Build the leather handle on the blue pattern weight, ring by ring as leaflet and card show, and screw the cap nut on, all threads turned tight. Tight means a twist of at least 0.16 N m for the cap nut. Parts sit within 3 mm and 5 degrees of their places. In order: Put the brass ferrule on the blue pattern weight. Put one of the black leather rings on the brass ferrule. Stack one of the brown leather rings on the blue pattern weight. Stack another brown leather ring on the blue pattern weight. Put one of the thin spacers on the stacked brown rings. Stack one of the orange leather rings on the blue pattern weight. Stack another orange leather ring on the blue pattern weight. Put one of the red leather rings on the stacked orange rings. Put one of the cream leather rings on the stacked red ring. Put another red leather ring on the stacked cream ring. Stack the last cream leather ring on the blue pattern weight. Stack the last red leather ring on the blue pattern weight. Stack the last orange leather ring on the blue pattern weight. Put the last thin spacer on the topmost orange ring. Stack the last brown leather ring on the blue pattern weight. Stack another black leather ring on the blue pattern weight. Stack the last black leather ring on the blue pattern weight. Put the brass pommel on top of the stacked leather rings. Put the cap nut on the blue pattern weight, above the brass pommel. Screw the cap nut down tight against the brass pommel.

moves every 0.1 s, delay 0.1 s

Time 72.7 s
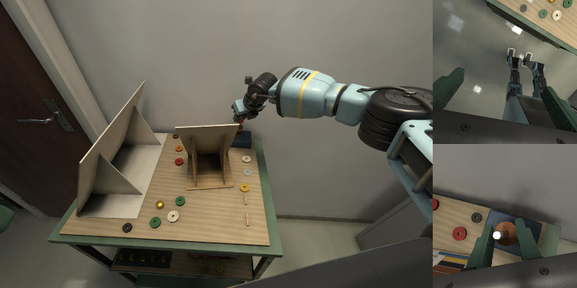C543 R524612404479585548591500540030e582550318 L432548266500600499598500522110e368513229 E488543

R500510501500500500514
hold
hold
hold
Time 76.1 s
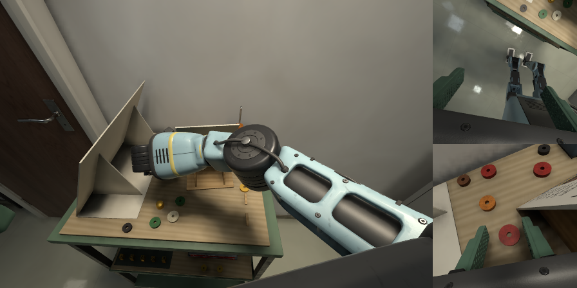C543 R463630371519569570597500475048e518562305 L432548266500600499598500522110e368513229 E488543

R501503501
hold
hold
R500509501
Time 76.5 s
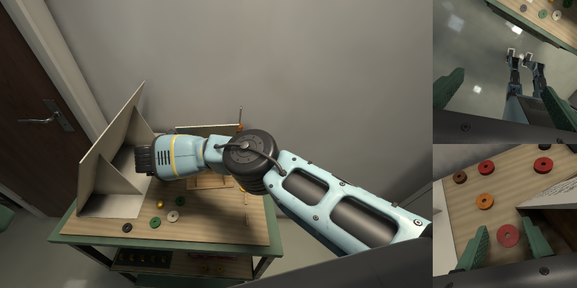C543 R463632371518570570597500475048e518563305 L432548266500600499598500522110e368513229 E488543

R500517501
R500516500
R500507500
R500503500
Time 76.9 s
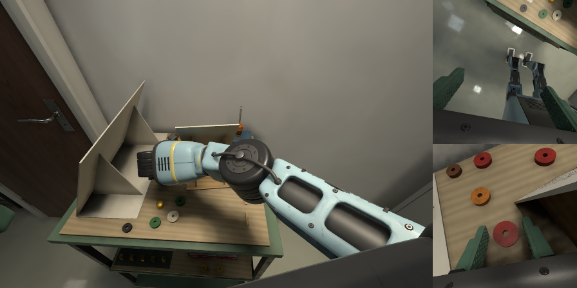C543 R463637372518570570597500475048e517567302 L432548266500600499598500522110e368513229 E488543

R500501500
hold
R500500500500499500483
hold
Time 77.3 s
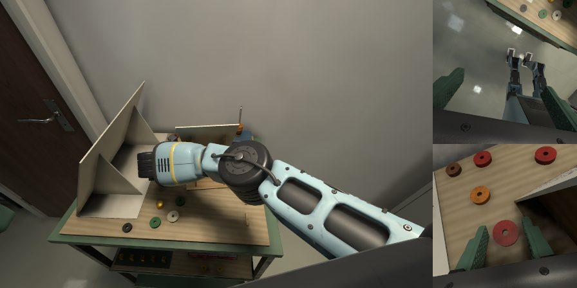C543 R463637372518570570597500476039e517567303 L432548266500600499598500522110e368513229 E488543

hold
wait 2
R499496499500500500495
R498490498
R494476494501499500500
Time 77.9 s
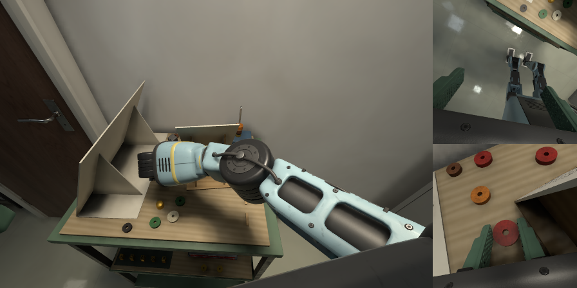C543 R463636371517569570597500476035e517566303 L432548266500600499598500522110e368513229 E488543

R490463490502499500500
R488455490502499499500
R488454494501499499500
R493455505499499500500
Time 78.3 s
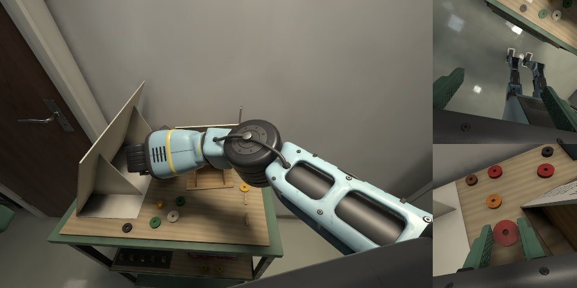C543 R459620368517567572597500478035e518554306 L432548266500600499598500522110e368513229 E488543

R499458516497500501500
R508462526496501501500
R516466531496500501500
R526472529497497501500
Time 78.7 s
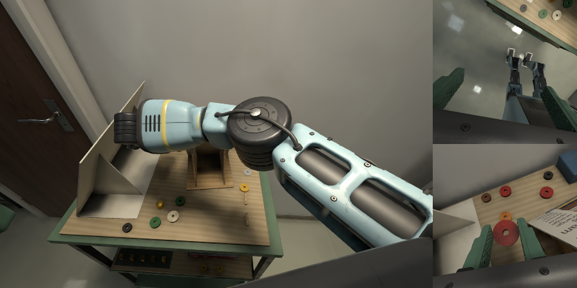C543 R460602376516571569597500478035e521546308 L432548266500600499598500522110e368513229 E488543

R535478525497494501500
R544484520498491500500
R550488515499489500500
R552491512500489500500
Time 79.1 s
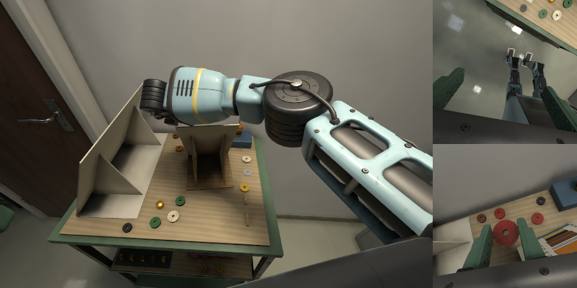C543 R479592387507573568600500490035e544538317 L432548266500600499598500522110e368513229 E488543

R552492511501489500500
R552492510502489500500
R552492510502490500500
R553492511502490500500e557494493
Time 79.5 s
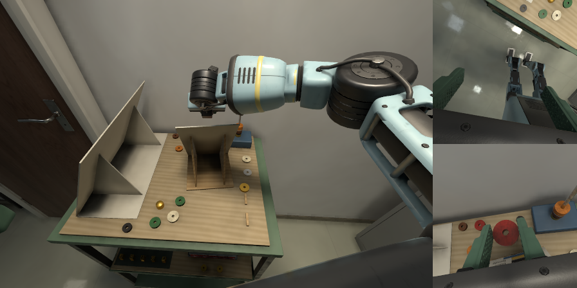C543 R499589391497572569600500505035e572534319 L432548266500600499598500522110e368513229 E488543

R552494510502489500500e554495489
R546496508501490500500
R538499507501492500500
R526502505501495500500
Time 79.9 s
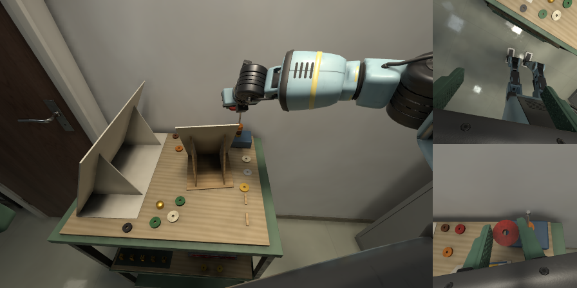C543 R520587395486570570598500520035e592534314 L432548267500600499598500522110e367513229 E488543

R515502503501497500500
R506501502
hold
R500500500
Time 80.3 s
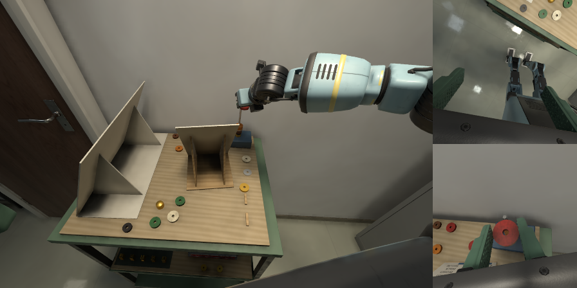C543 R526588396483569570597500524035e596535313 L432548267500600499598500522110e368513229 E488543

hold
R500500502
R498501510
R495502518
R495503517
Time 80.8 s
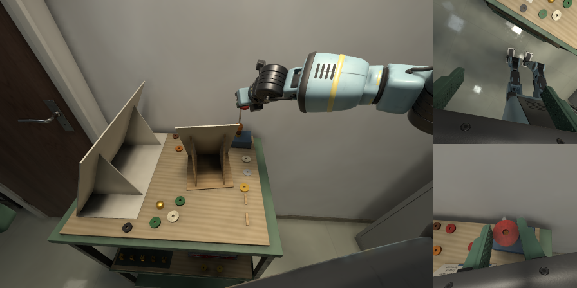C543 R525588399483569570597500524035e593536314 L432548267500600499598500522110e367513229 E488543

R496504512
R499503506
R500502501
R500503500
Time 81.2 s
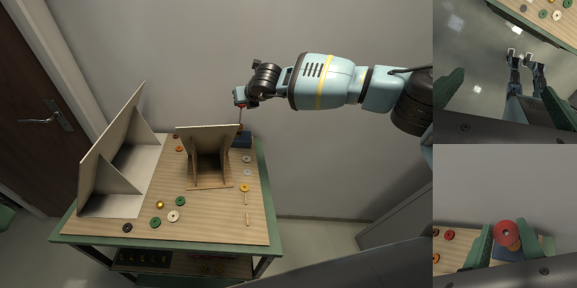C543 R524589403483569570597500524035e591537315 L432548267500600499598500522110e368513229 E488543

R500505500
R500506500
R500509500
R500517500e497505502
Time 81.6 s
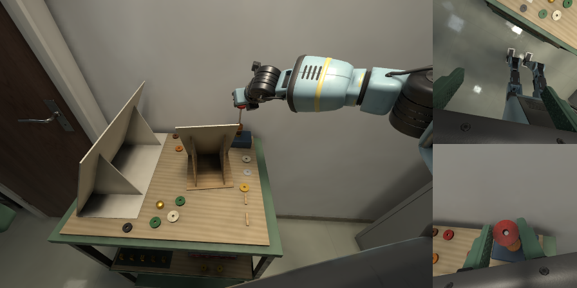C543 R524592403483569570597500524035e590538315 L432548267500600499598500522110e368513229 E488543

R500525500
R500531500
R500534500
R500532500
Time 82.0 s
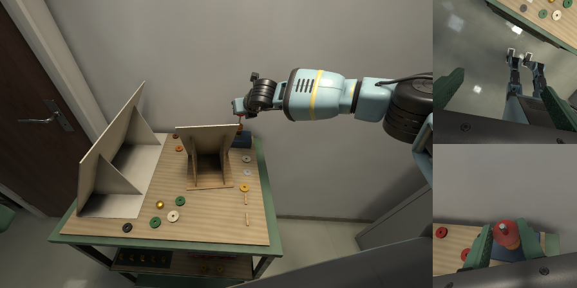C543 R524603403483569570597500524035e589544316 L432548266500600499598500522110e368513229 E488543

R500527500
R500517500
R500508500500500500512
hold
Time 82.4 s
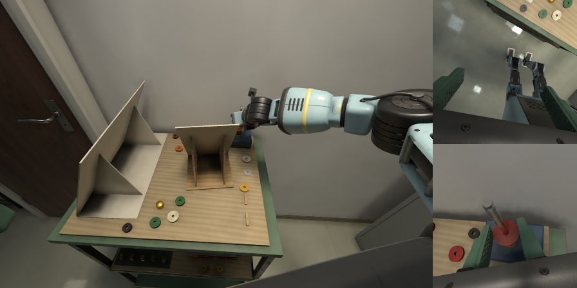C543 R524613403483569570597500524035e588549317 L432548266500600499598500522110e368513229 E488543

hold
hold
hold
R500500500
Re498496501
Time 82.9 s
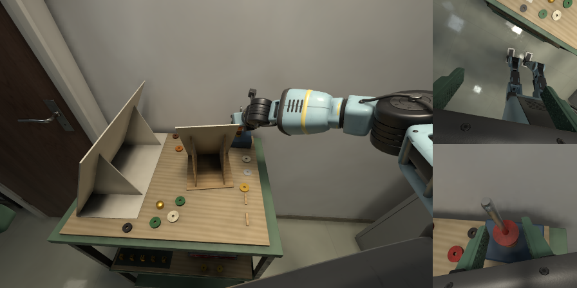C543 R524613403483569570597500524047e588549317 L432548266500600499598500522110e368513229 E488543

hold
hold
R503499490
R507498478500499500500
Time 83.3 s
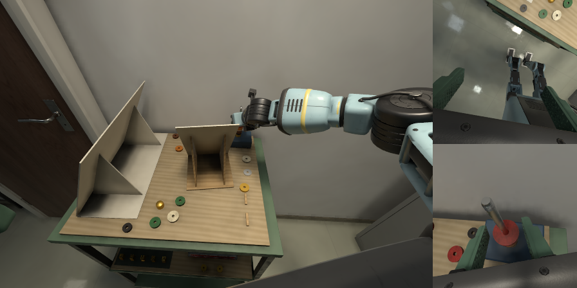C543 R525613401483569570597500524047e589548316 L432548266500600499598500522110e368513229 E488543

R511498465
R513498456500499500500e533496486
R512499449499499500500e533496484
R509499446499499500500e530498484
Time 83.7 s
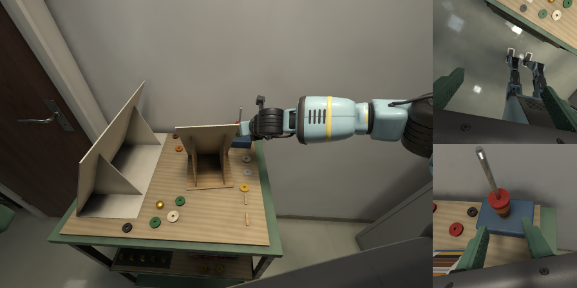C543 R530612380482570569597500525047e603547311 L432548266500600499598500522110e367513229 E488543

R504500445499499500500e525500486
R498501445e516502490
R490501445499499500500e506503496
R483502447e496505502
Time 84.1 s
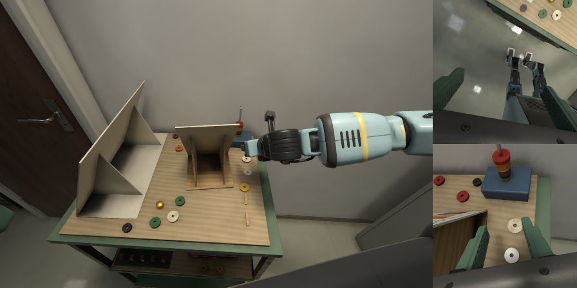C543 R529611359481570569596500527047e611547306 L432548266500600499598500522110e367513229 E488543

R475505450497500499500e483506511
R468505454496501499500e469505518
R462508458496501498500e458508522
R457508464496500499500e450509522
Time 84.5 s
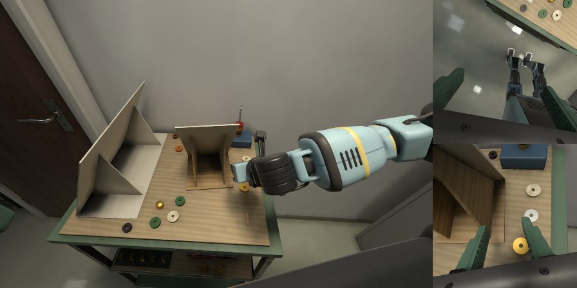C543 R517614339482573566597500526047e599550313 L432548266500600499598500522110e368513229 E488543

R454511468495501499500e444511519
R452512471494501498500e441513515
R451513475494500498500e441513510
R451517477494500499500e443516505
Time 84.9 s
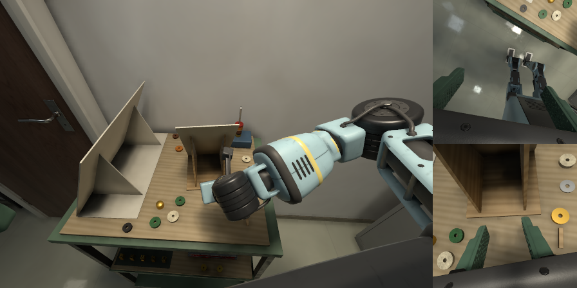C543 R496619326485579560597499525047e574555319 L432548267500600499598500522110e368513229 E488543

R451519479495501499500e445517500
R452520481495501499500e448518496
R457520484495500499500e455517493
R463518487496500500500e464515492
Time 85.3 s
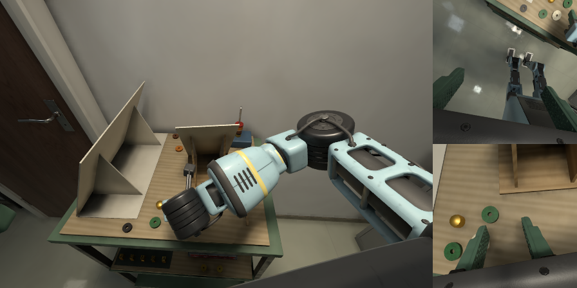C543 R476628317487583554597499524047e551563318 L432548266500600499598500522110e368513229 E488543

R473512491497500500500
R484509494
R493504498
hold
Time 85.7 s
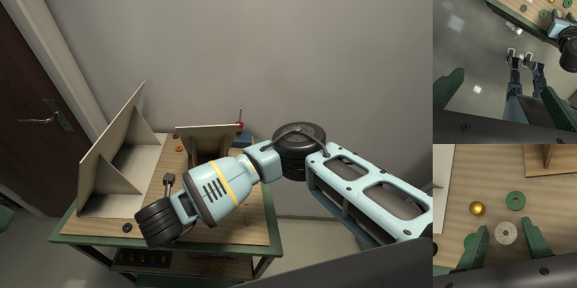C543 R467632315488585552597500524047e543566315 L432548266500600499598500522110e368513229 E488543

R500500500
hold
R500501500
R500509500
R500516500
R499514500
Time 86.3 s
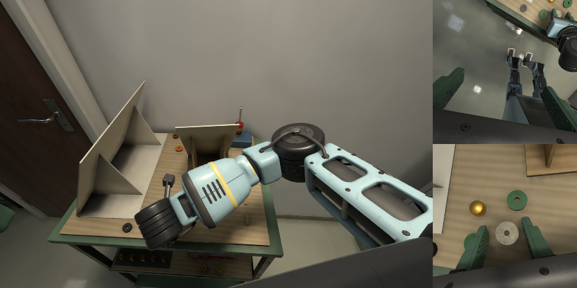C543 R467634315487585551597500524047e543568315 L432548266500600499598500522110e368513229 E488543

R500507500
R500503500
R500501500
hold
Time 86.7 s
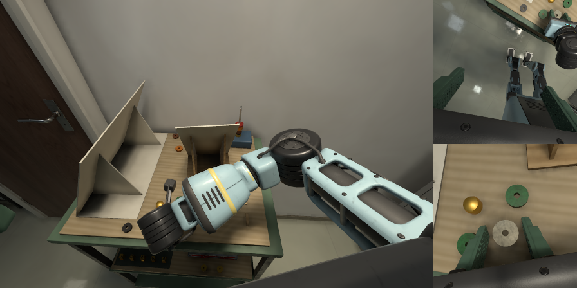C543 R467637315487585552597500524047e542570314 L432548266500600499598500522110e368513229 E488543

R500500500499500500483
hold
R500500500
hold
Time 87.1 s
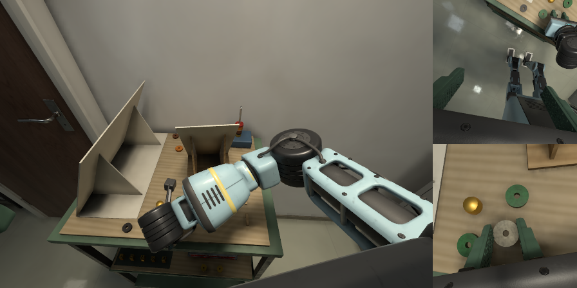C543 R467637315487585551597500524033e543570314 L432548266500600499598500522110e368513229 E488543

hold
R500497500
R502492501
R510484505501500500500
R519477510501499500500
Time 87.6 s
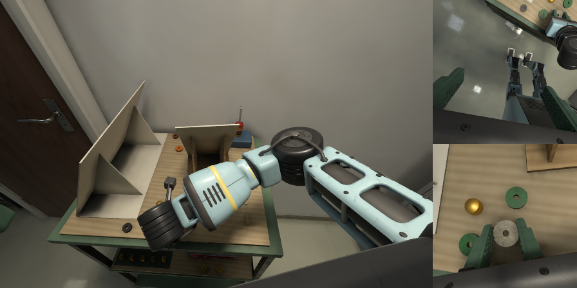C543 R469634315487585551597500524033e545567315 L432548266500600499598500522110e368513229 E488543

R529472516e533477511
R537471520501498500500e543474510
R541471522501498500500e549475507
R541472523500498500500e550477503
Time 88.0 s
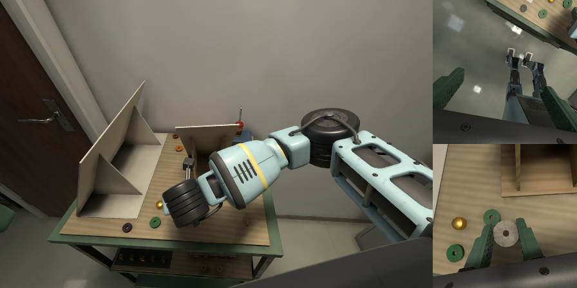C543 R484621324486584552596500527033e562557320 L432548266500600499598500522110e368513229 E488543

R541473523500498500500e550478499
R541472523501498500500e550478494
R541471523e550479490
R541471522501498500500e549481486
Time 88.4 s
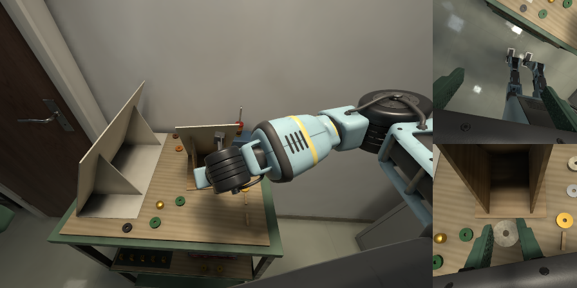C543 R502609334484584552596500529033e585548317 L432548266500600499598500522110e368513229 E488543

R541472522501498500500e548483483
R540471523501498500500e546484480
R539472525e541487478
R537473529501499500500e536489478
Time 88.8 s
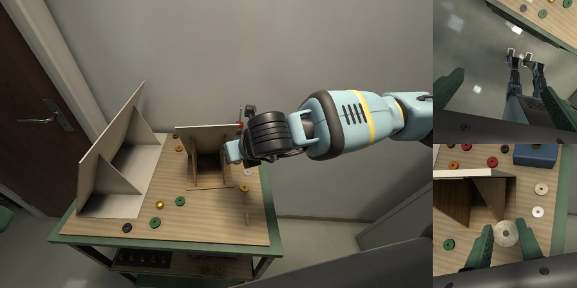C543 R519596344482583553595500532033e605541309 L432548266500600499598500522110e367513229 E488543

R531475536501500500500
R525479542500502500500
R516483548500505500500
R507488552499506499500
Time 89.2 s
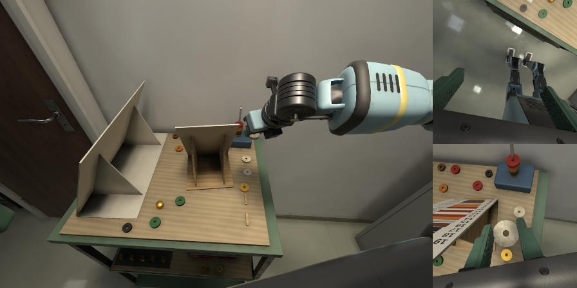C543 R530587362483583554596500529033e611538305 L432548266500600499598500522110e367513229 E488543

R499495553499507499500e474495516
R495500553499509500500e468498518
R491504553499509500500e461501520
R489506552499509499500
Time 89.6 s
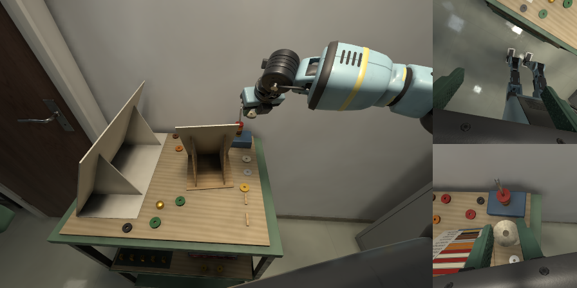C543 R529586385490584553598500518033e597537312 L432548266500600499598500522110e368513229 E488543

R489509545499509499500
R490507537500507500500
R493505525500505500500
R496503515500503500500
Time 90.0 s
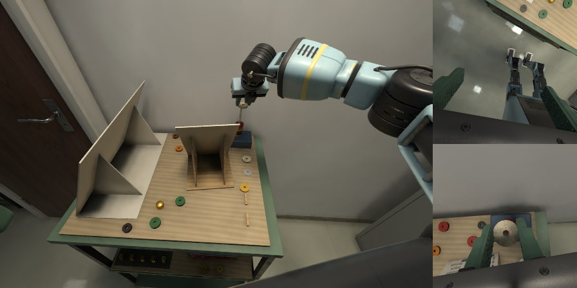C543 R525589402496585552600500508033e581540318 L432547266500600499598500522110e368513229 E488543

hold
hold
R500501500
hold
hold
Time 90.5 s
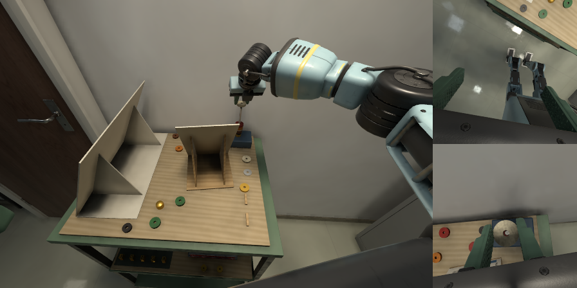C543 R524589403496585553600500507033e579540318 L432548266500600499598500522110e368513229 E488543

R500502500
R501503500
R501504500
R500505500
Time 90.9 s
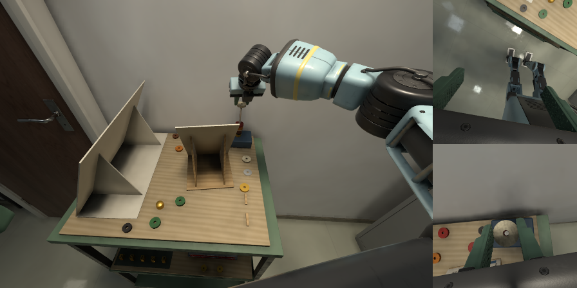C543 R525590403497585553600500507033e579541318 L432548266500600499598500522110e368513229 E488543

R500506500
R500508500
R500515500
R500522500
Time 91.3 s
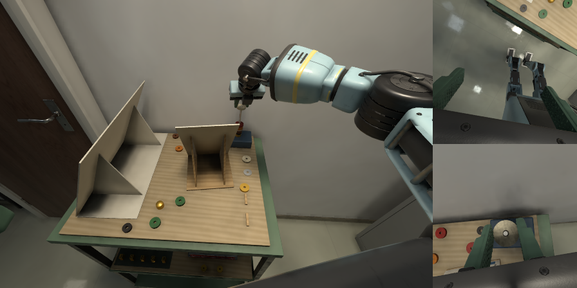C543 R525594403497585553600500507033e579543319 L432548266500600499598500522110e368513229 E488543

R500528500
R500531500
R500529500
R500524500
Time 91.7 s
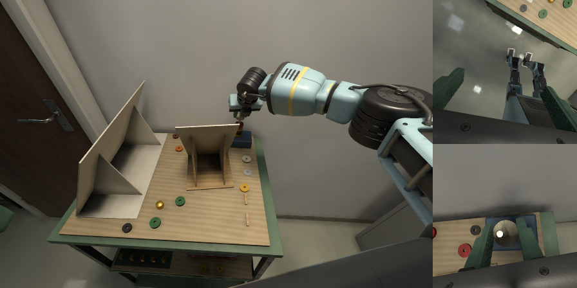C543 R525607403497585553600500507033e578549319 L432548266500600499598500522110e368513229 E488543

R500516500
R500508500500500500514
hold
hold
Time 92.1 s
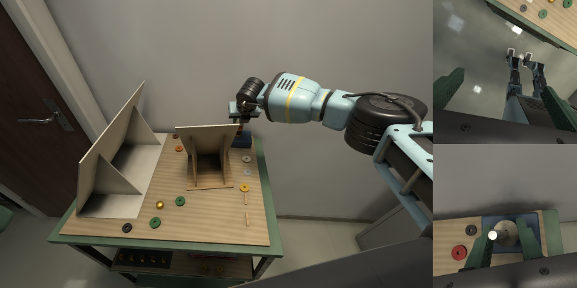C543 R525611403497585553600500507046e578551319 L432547266500600499598500522110e368513229 E488543

hold
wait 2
R500490499500501500500
R500478497500502500500
R502466495500503500500e506479498
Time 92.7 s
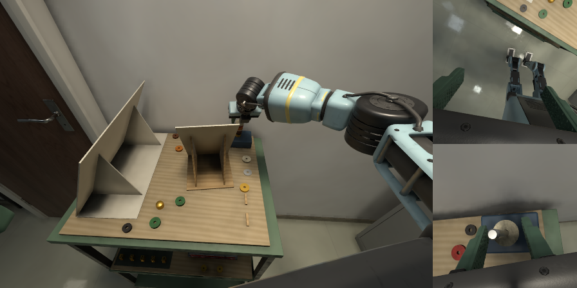C543 R525608403497585553600500506047e579549319 L432548266500600499598500522110e368513229 E488543

R505459493500504500500
R510458491500506500500
R516463488500508500500
R525471487500509500500
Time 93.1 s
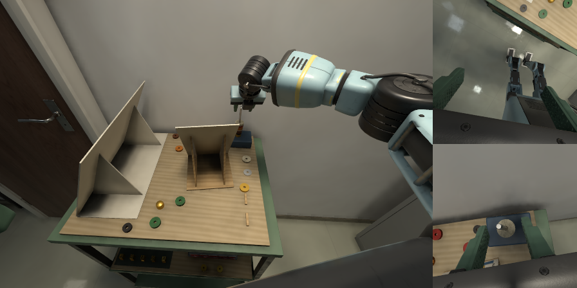C543 R528592400501585553600500498047e584539317 L432548266500600499598500522110e368513229 E488543

R534479485500510500500
R541487481500510500500
R546490479500510500500
R548494477499510500500e538494481
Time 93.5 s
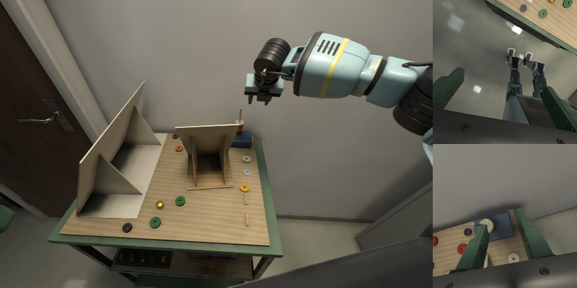C543 R543583392509584553599500483047e599536312 L432548266500600499598500522110e368513229 E488543

R546497476499509500500
R541500477499506500500
R535502481500504500500
R526503487500503500500
